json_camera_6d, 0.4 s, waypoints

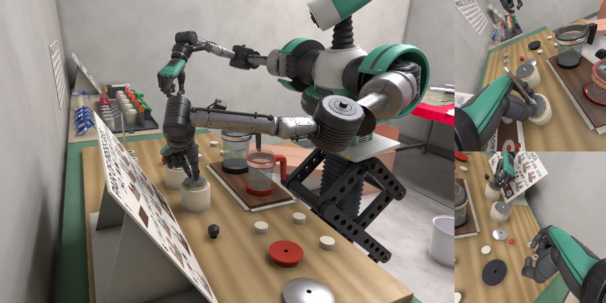R -180 -184 1144, -1 93 36, -45 32 -83, 11, tips 17 28 106, 17 66 108, 7 43 74, -10 40 66, -22 39 60. L -84 54 833, 26 84 47, 46 32 -83, 7, tips 15 -36 124, 23 -58 125, 6 -59 124, -10 -43 56, -22 -42 51. Base. Camera 466, 1 -93 -36
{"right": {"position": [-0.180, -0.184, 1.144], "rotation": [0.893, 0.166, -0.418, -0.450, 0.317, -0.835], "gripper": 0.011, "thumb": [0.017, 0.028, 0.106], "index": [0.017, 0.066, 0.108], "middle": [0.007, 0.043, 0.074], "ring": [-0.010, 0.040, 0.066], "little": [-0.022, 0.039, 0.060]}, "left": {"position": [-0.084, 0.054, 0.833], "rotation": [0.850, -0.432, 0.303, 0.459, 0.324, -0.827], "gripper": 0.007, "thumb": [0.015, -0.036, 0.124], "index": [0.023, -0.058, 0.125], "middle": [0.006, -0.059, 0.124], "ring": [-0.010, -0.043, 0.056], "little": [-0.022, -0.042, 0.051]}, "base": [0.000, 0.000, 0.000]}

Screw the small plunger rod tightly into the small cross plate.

{"right": {"position": [-0.181, -0.183, 1.143], "rotation": [0.893, 0.166, -0.418, -0.450, 0.318, -0.835], "gripper": 0.011, "thumb": [0.017, 0.028, 0.106], "index": [0.017, 0.067, 0.107], "middle": [0.007, 0.043, 0.074], "ring": [-0.010, 0.040, 0.066], "little": [-0.021, 0.039, 0.060]}, "left": {"position": [-0.081, 0.049, 0.832], "rotation": [0.324, -0.603, 0.729, 0.942, 0.130, -0.311], "gripper": 0.000, "thumb": [0.015, -0.051, 0.119], "index": [0.021, -0.050, 0.122], "middle": [0.005, -0.050, 0.120], "ring": [-0.010, -0.043, 0.056], "little": [-0.021, -0.041, 0.051]}, "base": [0.000, 0.000, 0.000]}
